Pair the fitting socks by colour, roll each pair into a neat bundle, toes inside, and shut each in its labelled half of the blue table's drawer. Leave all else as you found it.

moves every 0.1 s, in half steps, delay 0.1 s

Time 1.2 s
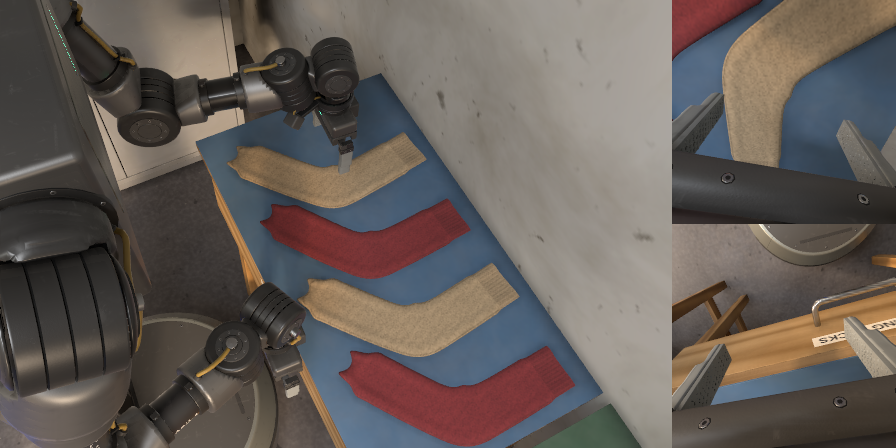C561 R480779336500600500458500591110e429718278 L500758435500600500458500591110e425714421

hold
B495500501
B482500503
B467500505
B459500506
B462500506
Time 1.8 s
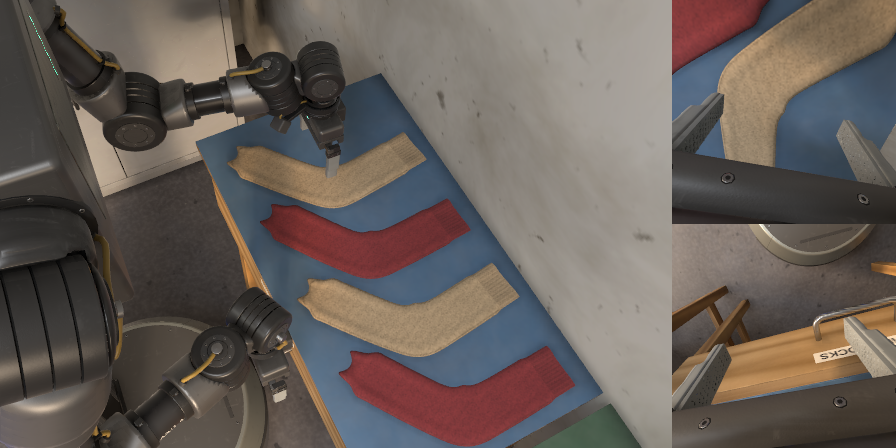C561 R470779332500600500457500590110e419718274 L489758432500600500457500590110e414714416

B472500505
hold
hold
hold
hold
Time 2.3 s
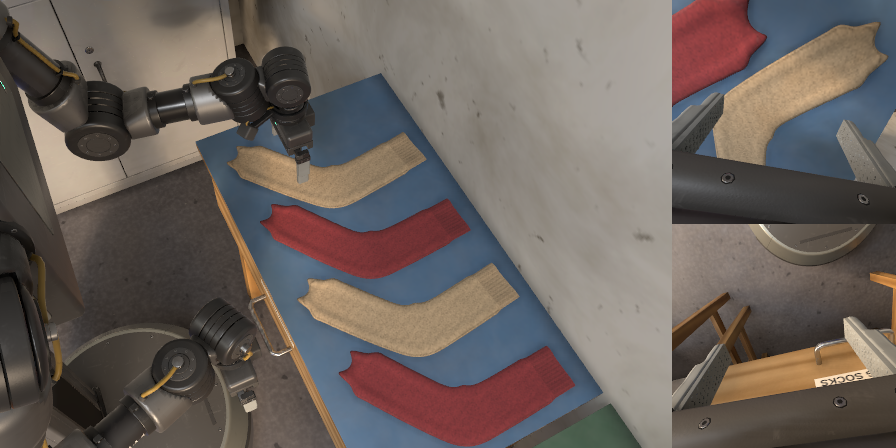C561 R464779330500600500456500590110e413718271 L482758430500600500457500590110e406714413

hold
hold
hold
hold
hold
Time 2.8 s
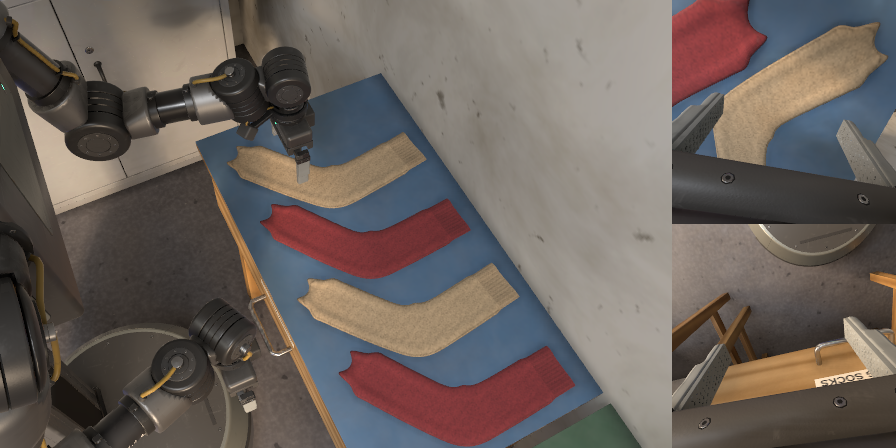C561 R464779330500600500456500590110e413718271 L482758429500600500457500590110e406714413

hold
R515494505505494491460 L507498490502506494460
R541488511510488482460 L519498479504516487460
R577478521518476470460 L539500464507530477460
R607468528524466459460 L555498453508540467460
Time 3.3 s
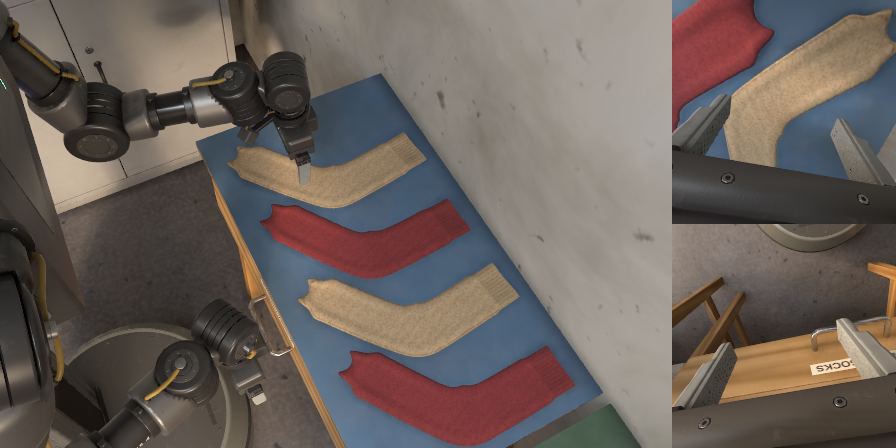C561 R469777332508600505451500587090e416717269 L484758427506600502464500593090e406714412

R626460534523452449460 L566494439513550460460
R633454536521442442464 L568490432516558457464
R632452534513434439500 L567486429518564456500
R622454533502430440500 L563482428520566458500
R619452530494426439500 L555480427523568461500
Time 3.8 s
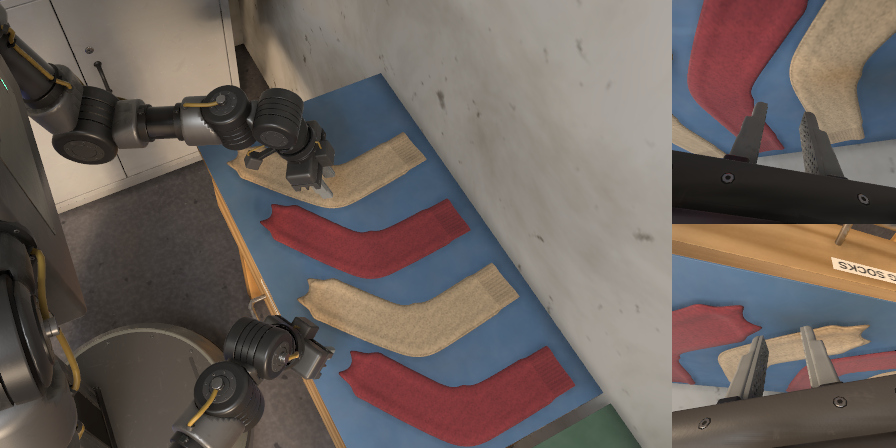C561 R505766342545581537416524550033e443713253 L503755408545589503517488598033e402716413

R612454525488426439500 L547480427526566464500
R610456518482428438500 L535482425529568467500
R602460510475430440500 L526486426532568472500
R604464498468432442500 L518488424538570479500
R602472489461436444500 L514488425542572482500
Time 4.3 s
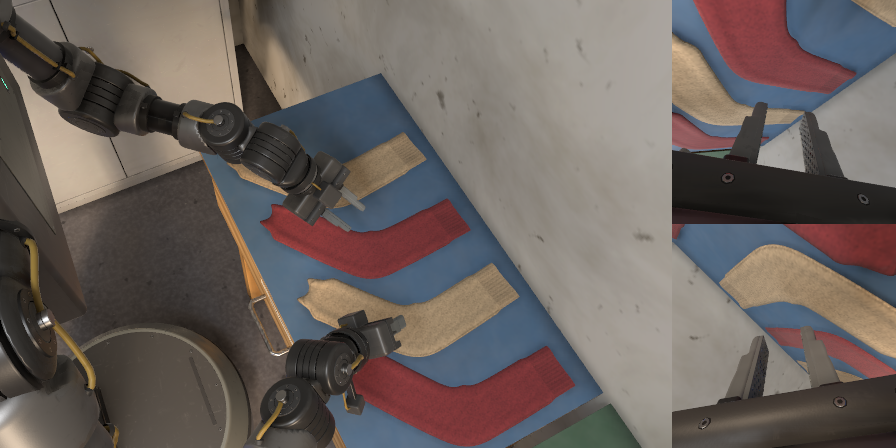C561 R532755346553563557430570487033e468702248 L512751389565576492562454564033e406712425

R604476485457438444500 L512484422546574481500
R600476484456442446500 L512480422548574480500
R597474481458446449500 L515474421552574477500
R592472481461448452500 L517470421552574475500
R590470481463450452500 L517464419553574471500
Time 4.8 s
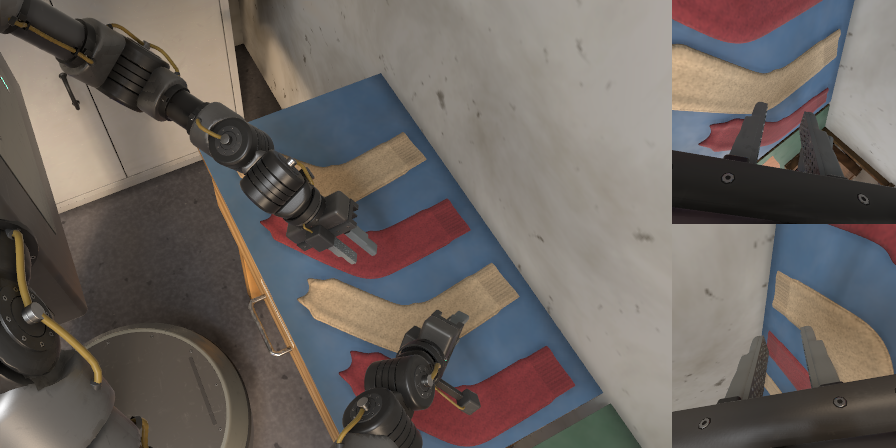C561 R558748342552559562490576436033e488689249 L516745368569570480569428488033e421703432

R585468483464454455500 L515464421553572471500
R583466483466456455500 L514464423554572469500
R581462484467456458500 L511464426555572467500
R574462484469460459500 L508464429555570465500
R572460485471462459500 L505466432555568465500
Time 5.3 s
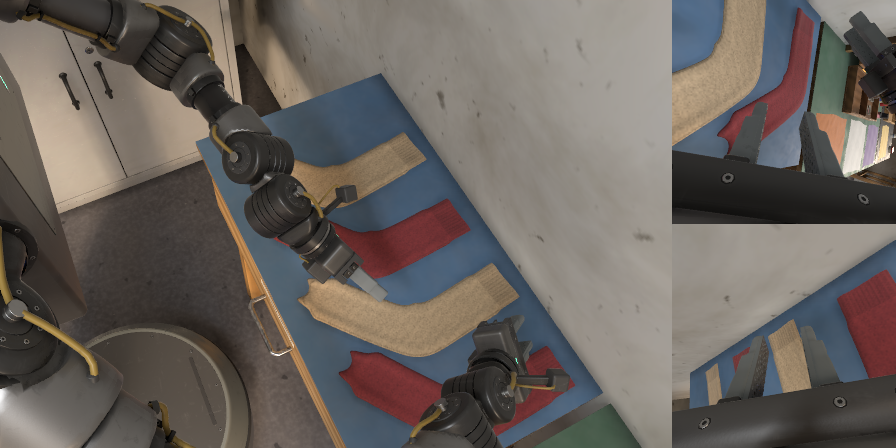C561 R578740339550558565540551424033e499679253 L520737350571564469525437427033e437691431

R569458482470462461500 L502468434556568463500
R567456480472464462500 L500470435554566463500
R562458478474468464500 L498470441551560464500
R553464479477472467500 L498474447546554468500
R538470485483480476500 L498480460535540477500
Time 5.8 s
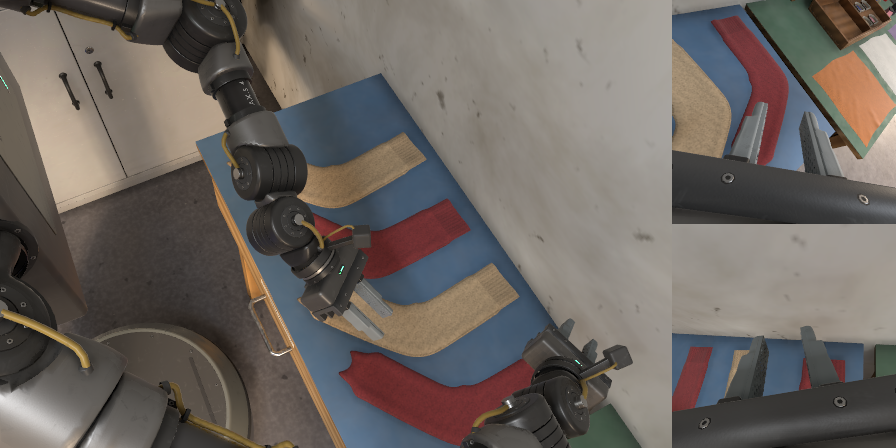C561 R597729334548556567577509437033e511666261 L521728332568559457455488411033e455670423

R524482491488488486500 L499488477521526486500
R512490495494494492500 L497492489511514493500
hold
hold
hold
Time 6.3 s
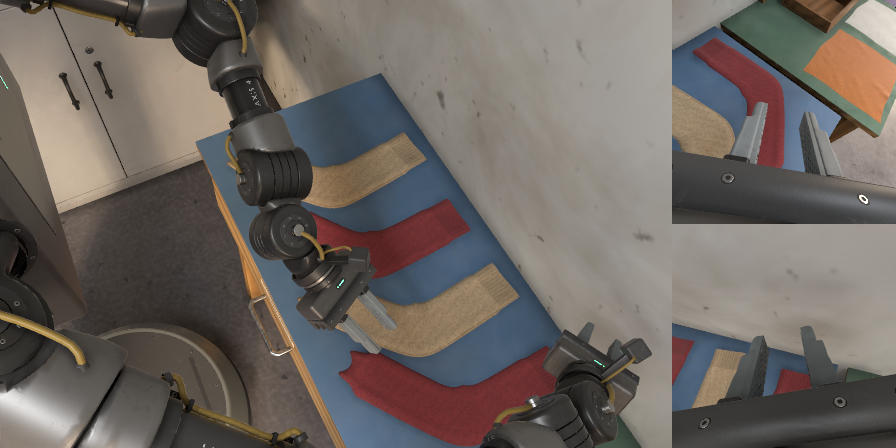C561 R601726332549556567581500441033e512663263 L521727329567559455444500417033e457666421

R500500500 L500500500
R500506500e501504503 L500506500e500506500
R499516502e502514501 L500516500e500518500
R499530502e502530501 L500530500e500530500
R500540500e500540500 L500540500e500540500
R500550500e501546504 L500550500e499546497
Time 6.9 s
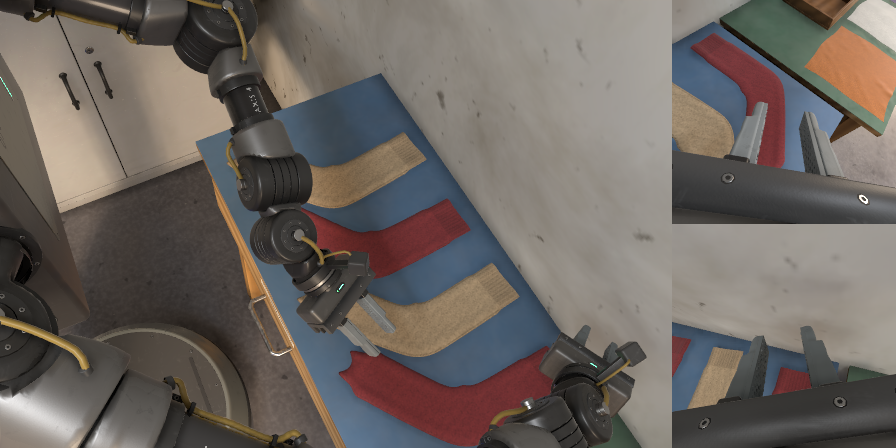C561 R601731332549556567581500441033e512666263 L521731329567559455445500417033e457669421

R500552500e500548506 L500552500e499548497
R499548502e499546504 L500546500e498546499
R500542500e500542500 L499542502e500542500
R498540499e500542500 L497542501e500542500
R500538500e500540500 L500540500e500540500
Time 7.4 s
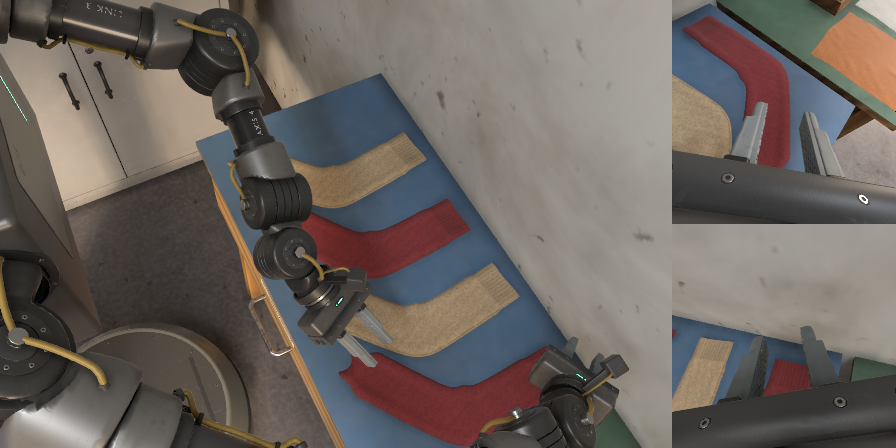C561 R601745332549556567581500441033e512681264 L521745329567559455444500417033e457683420

R500538500e501538498 L500538500e500540500
R500538500e500540500 L500538500e502540501
R500538500e501540498 L499538502e500540500
R500540500e500542500 L500540500e500542500
R500542500e500542500 L500544500e500544500
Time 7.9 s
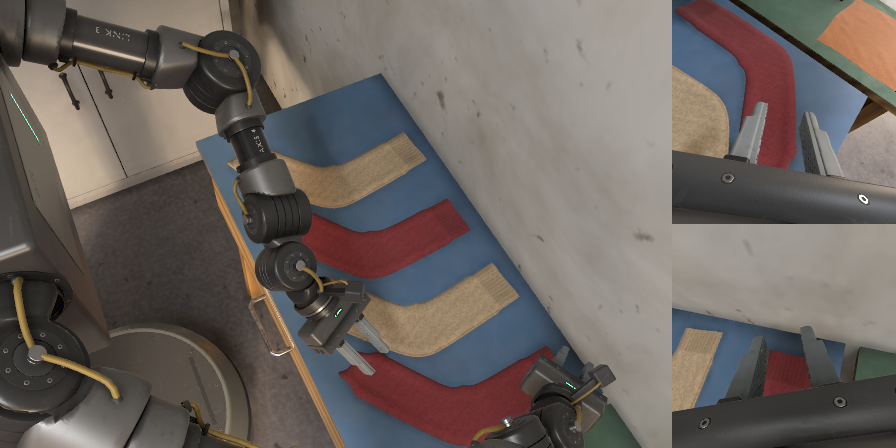C561 R601754332549556567581500441033e512689264 L521754329567559455445500417033e457691420

R498542499e500542500 L498542499e500542500
R500540500e500540500 L498538499e500538500
R500540500e500542500 L500540500e500540500
R499540502e500542500 L499542502e500542500
R498540499e500542500 L499542502e500542500
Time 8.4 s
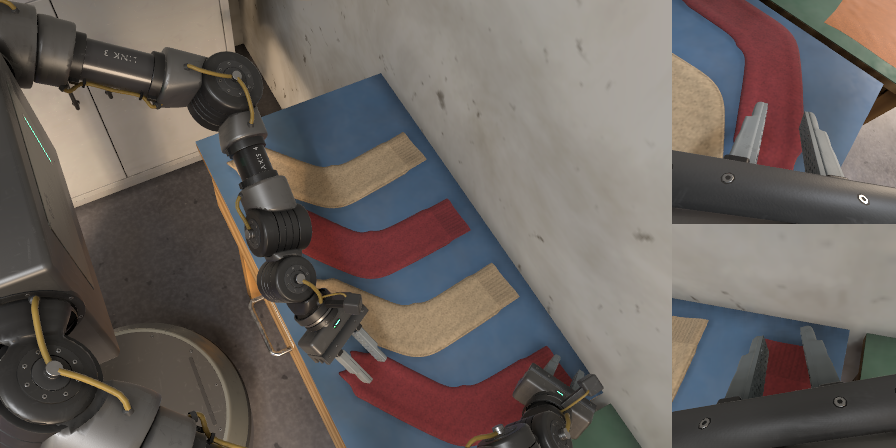C561 R601766332549556567581500441033e512702264 L521767329567559455445500417033e457705420

R500532500e501536496 L500532500e502536501
R500522500e502528492 L500522500e503530503
Re502514494
hold
hold
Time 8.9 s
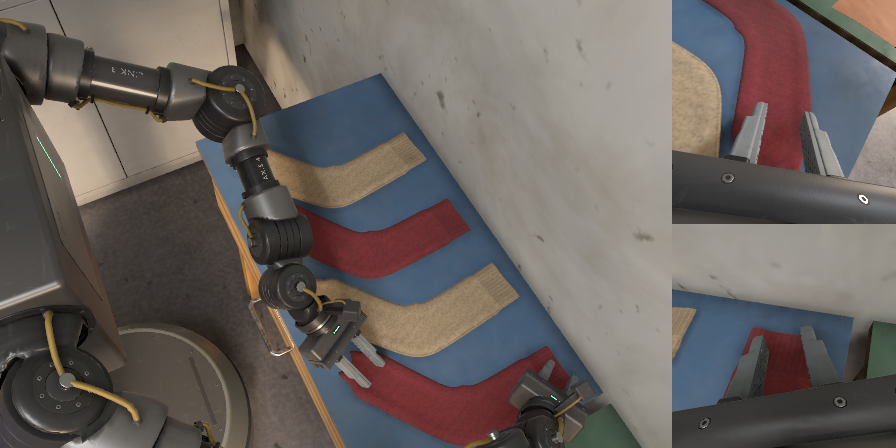C561 R601771332549556567581500441033e512708262 L521771329567559455445500417033e457710421

hold
hold
hold
R497504501 L497502501
R496504501 L497504503
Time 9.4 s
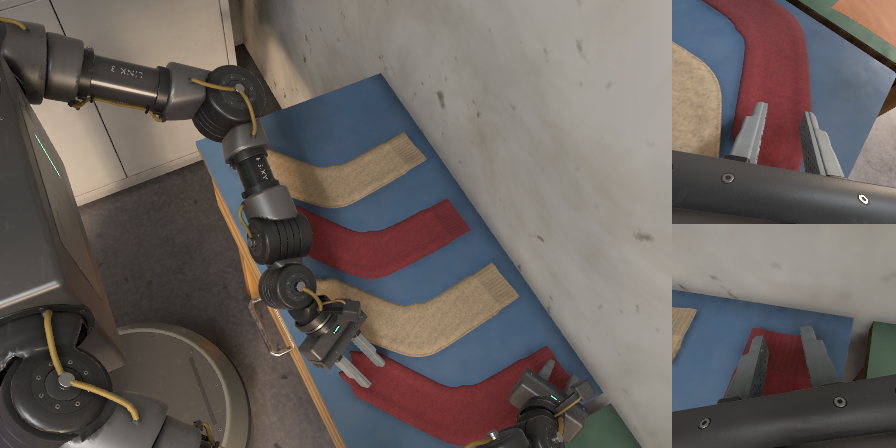C561 R601771332549556567581500441033e512708263 L521771329567559455445500417033e457710421

R495506503 L496506505501500498500
R494506504 L496506505
R492508506 L494508506
R492508504 L494508506500502500500
R492508504498500499500 L494508506
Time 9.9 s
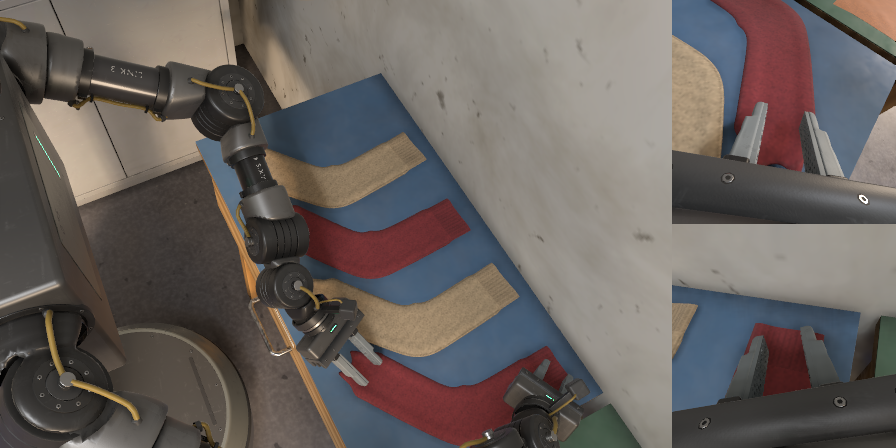C561 R599773333549556567581500441033e512709262 L520773330567559455444500417033e457711422

R494508504 L496508505
R495508503 L497510503
R497510501 L499512502
R498510499 L499512502
R498512499 L500510500
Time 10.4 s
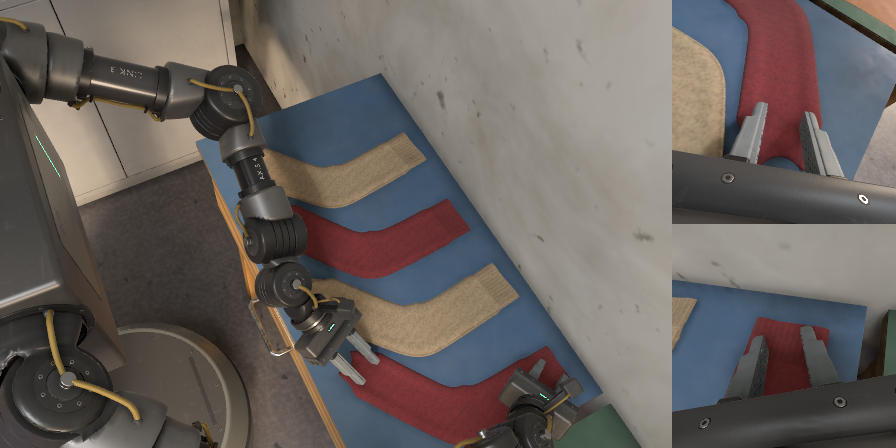C561 R598776334549556567581500441033e511710263 L519776331567559455444500417033e456713423

R500512500 L500510500
R499512502 L498510499
R500500500 L500500500
L500498500
hold
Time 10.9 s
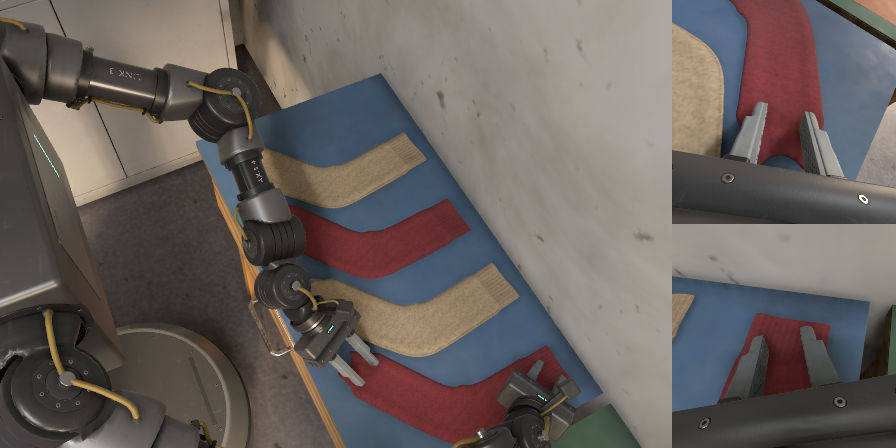C561 R598777334549556567581500441033e511711263 L519777331567559455444500417033e456713422

hold
hold
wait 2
R500502500 L499502502
R500502500500500500490 L499504502500500500490
R500504500500500500490 L500504500500500500490
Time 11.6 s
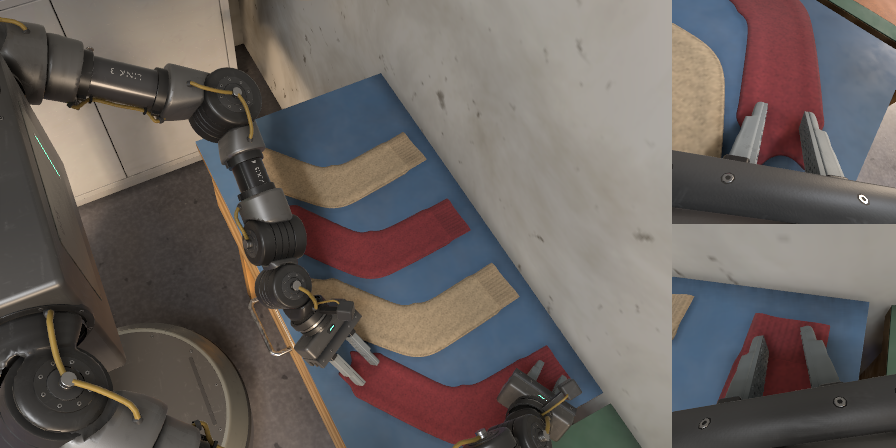C561 R598777334549556567581500441033e511711264 L519777331567559455444500417033e456713422

R500504500500500500490 L500502500500500500490
R500502500500500500490 L500502500500500500490
R500502500499500502490 L500502500500500500490
R500504500499500502493 L500502500500500500493
R500504500500500500493 L500502500500500500493
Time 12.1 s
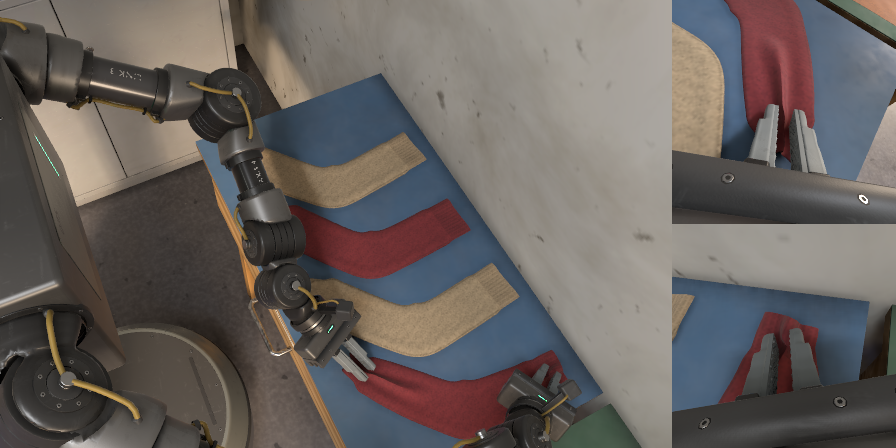C561 R598777334549556567581500441013e511711264 L519777331567558455444500417004e455714422

R500502500500500500493
hold
hold
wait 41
R500496500 L502496501
R498486499 L502486501
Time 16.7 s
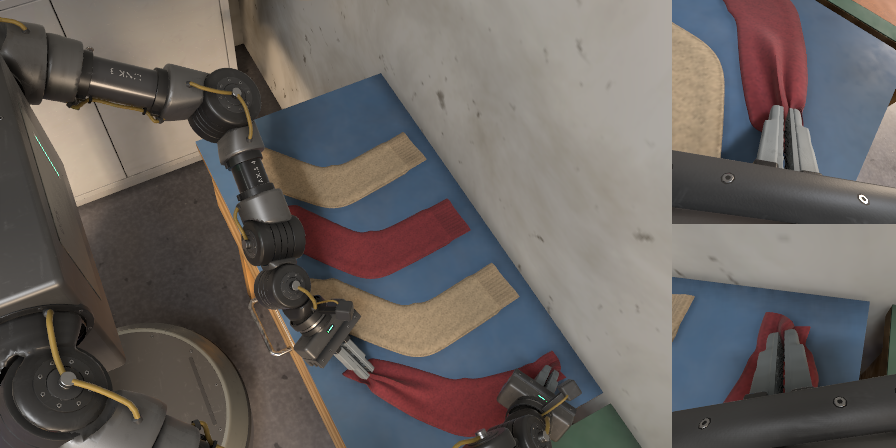C561 R598777334549556567581500441004e511711263 L519777331567558455444500417004e456713422

R497470501 L504470499
R495454503 L502454501
R492438506 L501438504
R493430508 L497430510
R492428512 L496428511
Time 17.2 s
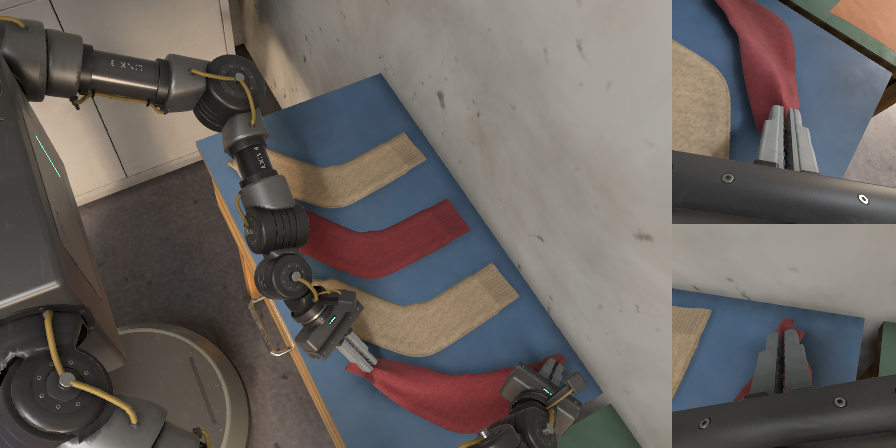C561 R597764334549556567581500441004e512705257 L519764332567558455444500417004e458707426

R491432514 L494432513
R494444513 L494448511
R495464509 L498464508
R499482504 L499482504
hold
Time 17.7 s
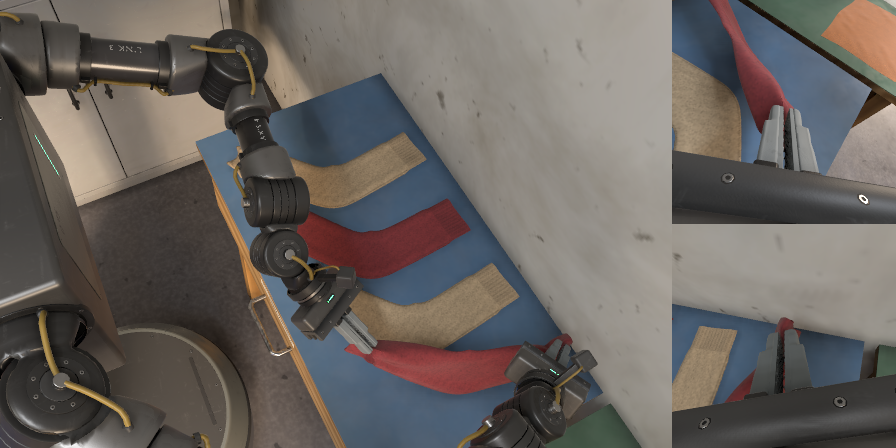C561 R595752337549556567581500441004e512699253 L518752335567558455444500417004e459700430

hold
hold
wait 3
R491494510 L493492510
R482484524 L483482522
R468470542 L468470542
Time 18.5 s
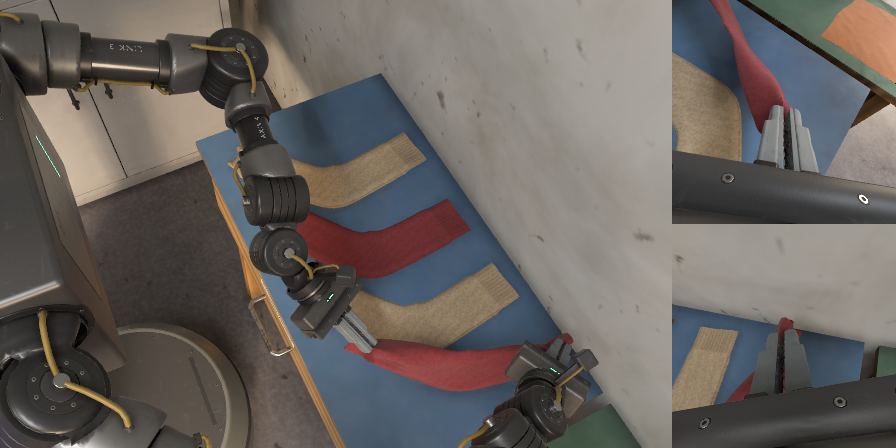C561 R595752338549556567581500441004e512699253 L518752335567559455444500417004e459700431

R453462561 L454464559
R440464575 L443466574
R436474582500502500500 L436476580
R434490588 L432490587499500502500
R431504589 L431502589e445498592
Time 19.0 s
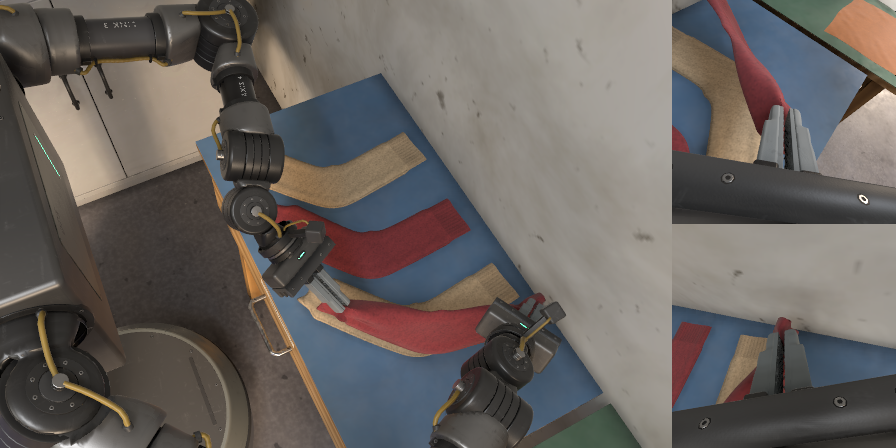C561 R580744355549556566580500440004e513700257 L503744353567558455444500417004e451696453

R431514589 L432514587
R433520586 L435522584
R440532577 L440532577
R443540572500502500500 L443542572
R451544568 L451546566
